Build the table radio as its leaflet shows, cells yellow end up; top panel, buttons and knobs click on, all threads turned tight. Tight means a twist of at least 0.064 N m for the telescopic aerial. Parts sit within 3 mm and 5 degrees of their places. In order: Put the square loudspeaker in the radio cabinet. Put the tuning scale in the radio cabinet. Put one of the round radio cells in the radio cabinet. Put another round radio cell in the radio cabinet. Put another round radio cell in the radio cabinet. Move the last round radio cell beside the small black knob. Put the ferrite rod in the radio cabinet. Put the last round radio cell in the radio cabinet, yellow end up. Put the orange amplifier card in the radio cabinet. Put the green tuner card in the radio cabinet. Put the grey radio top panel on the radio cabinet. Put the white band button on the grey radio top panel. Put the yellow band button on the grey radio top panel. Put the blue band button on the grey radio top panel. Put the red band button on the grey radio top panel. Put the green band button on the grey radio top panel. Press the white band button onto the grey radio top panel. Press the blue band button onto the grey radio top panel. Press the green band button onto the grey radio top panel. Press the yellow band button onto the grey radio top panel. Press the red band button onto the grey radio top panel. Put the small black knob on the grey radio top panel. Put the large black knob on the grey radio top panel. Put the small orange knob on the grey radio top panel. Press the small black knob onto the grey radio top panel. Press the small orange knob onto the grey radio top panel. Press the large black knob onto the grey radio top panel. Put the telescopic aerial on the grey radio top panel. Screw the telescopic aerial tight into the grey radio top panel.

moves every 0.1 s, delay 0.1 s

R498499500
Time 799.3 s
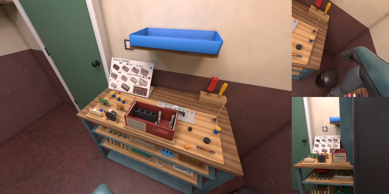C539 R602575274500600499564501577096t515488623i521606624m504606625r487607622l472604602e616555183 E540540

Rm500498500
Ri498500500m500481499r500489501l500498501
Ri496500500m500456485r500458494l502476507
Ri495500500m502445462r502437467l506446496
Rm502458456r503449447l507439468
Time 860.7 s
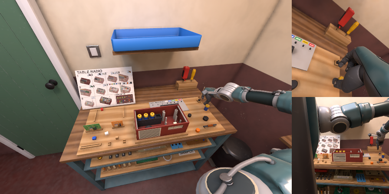C539 R603622389501599517507483598019t515523624i515570625m506543574r490540566l478539559e611541284 E469540

R535517510501503500500
R520520504501502499500
R507515501
R501508499
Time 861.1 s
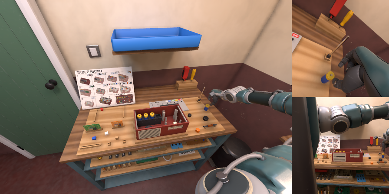C539 R614630392502598518509482598019t515523624i515570625m506543574r490540566l478539559e610545288 E469540

hold
hold
hold
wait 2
R496499497
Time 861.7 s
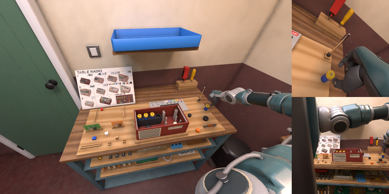C539 R614630393502598518509482598019t515523624i515570625m506543574r490540566l478539559e610545288 E469540

R495499497
hold
hold
hold
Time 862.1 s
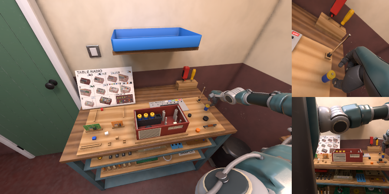C539 R613630392502598518509482598019t515523624i515570625m506543574r490540566l478539559e610545288 E469540

R498509500t500497500i499503500
R497519501499500501500
R497523502i500502500
R498520502
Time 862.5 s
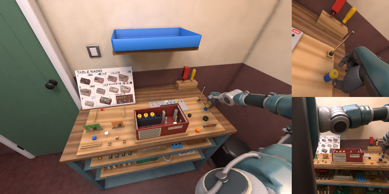C539 R613636393501599517509483598023t515521624i515573625m506543574r490540566l478539559e609549291 E469540

R498513500
R497506499
R498501498
hold
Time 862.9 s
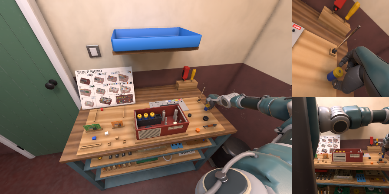C539 R614640394501599517509483598023t515520624i515573625m506543574r490540566l478539559e608551293 E469540

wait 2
Rt501505500i500496500
hold
Rt500505500i499496500
Rt500504500i500496500
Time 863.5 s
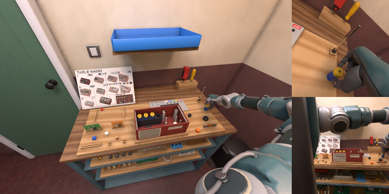C539 R614640394501599517509483598017t515524624i515570625m506543574r490540566l478539559e608551293 E469540

Rt500504500i500496500
Rt500504500i500495500
Rt500504500i500495500
Rt500502499i500498499
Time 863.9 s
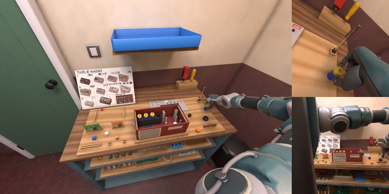C539 R614640394501599517509483598012t515528624i515566626m506543574r490540566l478539559e608551293 E469540

Rt500506498i501494498m500500499r500500499l501500499
Rt501510497i502490497m500500497r500500497l501500497
R496493497t501511497
R494481496501498500500i501490497m500500497r500500497
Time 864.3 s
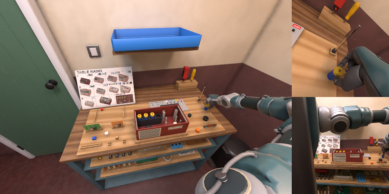C539 R613640394501599517509483598010t515529624i516565625m507543572r490540563l479539557e608551292 E469540

R486469494501496500500m500500497r500500497l501500498
R474462490502494500500m500500497l501501498
R462464485502493500500m500500497r500500497l500500498e506480481
R454469482502491501500m500500497r500500497l500500498e506484480
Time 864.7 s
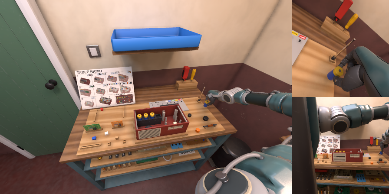C539 R605626391500598519502481598010t515529624i515565625m507544568r490540560l479540555e610542286 E469540

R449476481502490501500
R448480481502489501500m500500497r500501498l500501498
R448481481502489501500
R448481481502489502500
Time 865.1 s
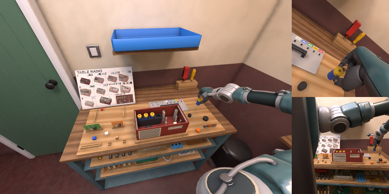C539 R585617384496598522487478597010t515529624i515565625m507544565r490541558l479540552e612538279 E469540

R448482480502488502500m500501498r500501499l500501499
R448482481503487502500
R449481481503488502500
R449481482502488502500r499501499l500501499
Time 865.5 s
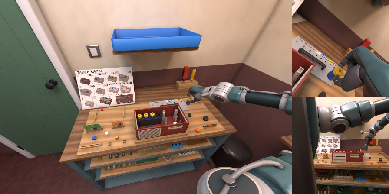C539 R564609377490596524472474592001t516535622i516558623m507545563r490541557l478541552e613537276 E469540

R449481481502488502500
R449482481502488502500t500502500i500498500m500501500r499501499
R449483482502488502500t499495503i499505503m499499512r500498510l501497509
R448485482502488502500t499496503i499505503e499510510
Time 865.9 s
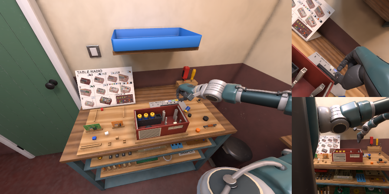C539 R543601370483595525457470585000t516538622i516557623m507544565r490541558l478541552e613537277 E469540

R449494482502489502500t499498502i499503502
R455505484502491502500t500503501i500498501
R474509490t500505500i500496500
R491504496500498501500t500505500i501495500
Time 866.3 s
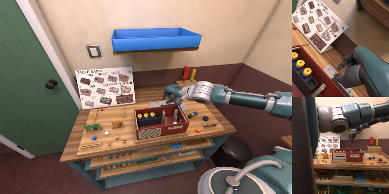C539 R526601364478594525448467579000t515537624i516558626m506543574r490540566l479539560e612544283 E469540

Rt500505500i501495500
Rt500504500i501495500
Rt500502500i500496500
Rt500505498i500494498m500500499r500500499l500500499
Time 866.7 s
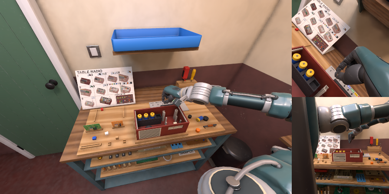C539 R526601364477594524448467579000t515541625i516554626m506543574r490540566l479539560e612543283 E469540

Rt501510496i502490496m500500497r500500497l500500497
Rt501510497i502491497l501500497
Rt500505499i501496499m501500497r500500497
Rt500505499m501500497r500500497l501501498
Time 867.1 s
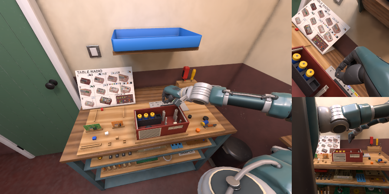C539 R526601364477594524448467579000t515542624i517553626m506544571r490540563l479539557e612543283 E469540

Rt500504498m500500497l500500498
R508503498500497499500t500497500i500502500m500500499r500500499l500500499
R519507497499493498500t500481501i499518501m500500502r500500502l500500502
R523508497498491498500t500469500i498530500m500500505r500501504l500500502e497473492
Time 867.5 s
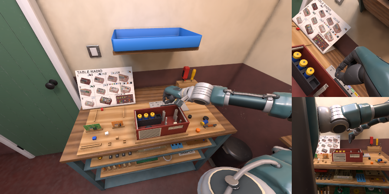C539 R530603363478595522444469576000t515538625i517557626m506544570r490540562l479539556e612540281 E469540

R520505498499492498500t500470499i498529499
R517504500500493498500t500481499r500500502l500500502
R516505499500493498500r500500502e505510493
R514506498500492498500t500498500i500501500l500500502e507518493
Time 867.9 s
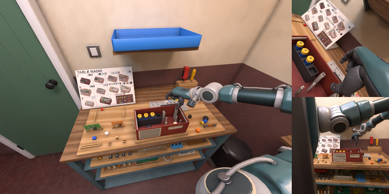C539 R538605363478596519435471570041t515508624i515586625m506544574r490540565l479539558e612536278 E469540

R514506497499492498500e506519494
R516506497499490497500
R529510497499484495500
R541514497498476494500
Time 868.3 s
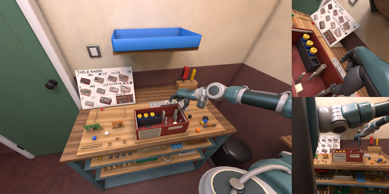C539 R547609362479597514424475559041t515508624i515585626m506544574r490541566l478539560e615544275 E469540

R548516497499471493500
R549517497500468492500
R549517496501468491500
R549517496501468491500
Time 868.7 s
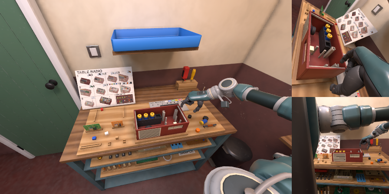C539 R567616361485599506404484522041t515508624i515585626m506544574r490541566l478539560e614551280 E469540

R551519495502468491500
R552522495503467491500
R549528495504470491500
R543534495504473492500
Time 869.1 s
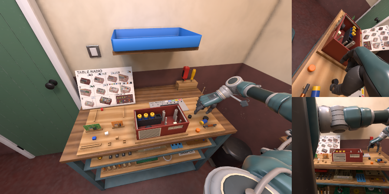C539 R588625360493600506403494477041t515508624i515585626m506544574r490541566l478539560e610554289 E469540

R530533496503480494500
R516528497502486496500
R505519498
R501510498
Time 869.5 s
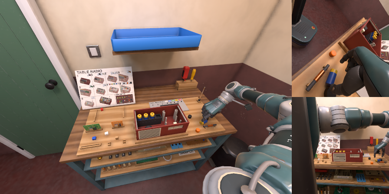C539 R597637359496600508410500457041t515508624i515585626m506544574r490541566l478539560e606557296 E469540

R500503498500500499500
hold
hold
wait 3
R501499499
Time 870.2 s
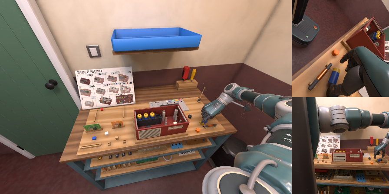C539 R597638359497600508410500457041t515508624i515585626m506544574r490541566l478539560e606557297 E469540

hold
hold
hold
R501499497499512501500t500505500i500497500
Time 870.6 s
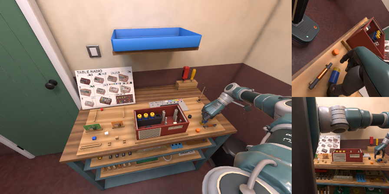C539 R598638360497600508410500457041t515508624i515585626m506544574r490541566l478539560e606558297 E469540

R503499495498525502500t500510500i500491500
R505498494498532503500t500512500i500489500
R504498494499532503500t500510500i500489500
R503499495499532503500t500509500i500487500
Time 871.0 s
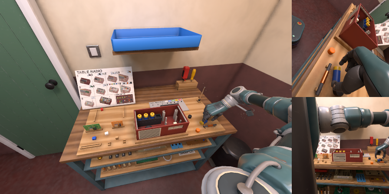C539 R599638358496600506400497495024t515520624i515575626m506544574r490541566l478539560e610554289 E469540

R502499496499532504500t500509500i500494500
R502499496500532504500t500507500i500493500e511496473
R503499495500532504500t500502500i500494499r500500499e512503467
R503499495501532504500i500497500e511505465
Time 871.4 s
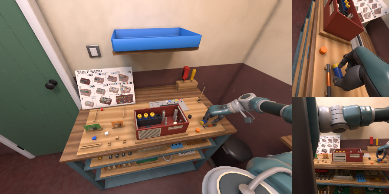C539 R600638357494600507409492540011t515528624i515565626m506544574r490541566l478539560e615551277 E469540

R503499495501531503500t500502499i500497499e509506465
R502499496501531503500t500502500i500501500e508510466
R501499496501531504500e506510466
R501499495502532504500r500500501e503502473
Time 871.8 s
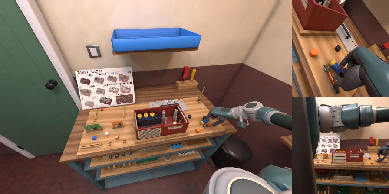C539 R601639356493599511436488576010t515529624i515564625m506544574r490541566l478539560e618555262 E469540

R502499495502532503500e501489483
R503498496503532502500
R503498496503530502500
R502501496502519501500
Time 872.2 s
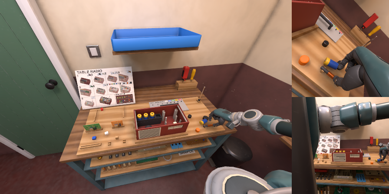C539 R603637354496599516476483596010t515529624i515564625m506544574r490541566l478539560e618543259 E469540

R501500498
R501499499
hold
R499499499500500500500
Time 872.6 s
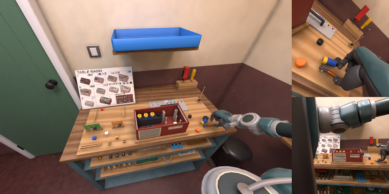C539 R604637353496598517482482597010t515529624i515564625m506544574r490541566l478539560e617541259 E469540

hold
hold
hold
R499499501
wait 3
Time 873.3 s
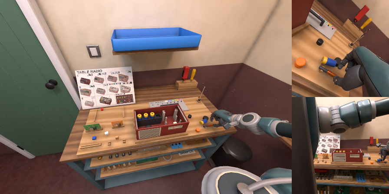C539 R604637354496598517482482597010t515529624i515564625m506544574r490541566l478539560e617541260 E469540

R501507502499499506500
R503515505497498512500
R501520506497498513500
R498520504498498509500
